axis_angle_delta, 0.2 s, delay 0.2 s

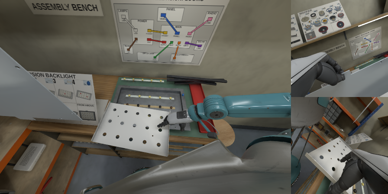R 273 -212 106, 4 9 -100, 46 88 10, 69, tips 15 -11 123, 16 103 125, 6 43 76. L 433 337 568, -1 -42 -91, -93 34 -15, 0, tips 15 -42 124, 21 -52 125, 4 -53 124. Base. Head -20 52. Camera 113 -25 619, 58 -21 -79, -34 -94 0

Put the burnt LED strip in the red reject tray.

right position: 1.1 0.2 0.0; rotation: -0.42 0.91 0.00 0.7; gripper: 5.3; thumb: 0.0 1.4 0.2; index: 0.0 -1.2 0.1; middle: 0.0 0.0 -0.3
left position: 0.0 0.0 0.1; thumb: 0.3 -2.7 -1.3; index: -0.1 2.1 -1.1; middle: 0.0 0.8 -0.4
base: 0.0 0.0 0.0
head: 0.1 0.0
